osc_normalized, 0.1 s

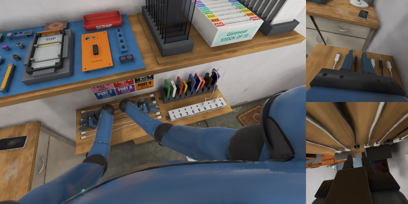R 508 -156 41, 0 -83 -55, 100 1 0, 29. L 512 326 42, 1 87 -50, 100 -1 0, 27. Base. Camera 96 -18 839, 50 -14 -86, -27 -96 0

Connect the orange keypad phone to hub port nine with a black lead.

[0.000, 0.002, -0.005, 0.005, -0.001, 0.000, 0.51, 0.000, 0.000, -0.009, 0.000, 0.000, 0.000, 0.60, 0.000, 0.000, 0.000]
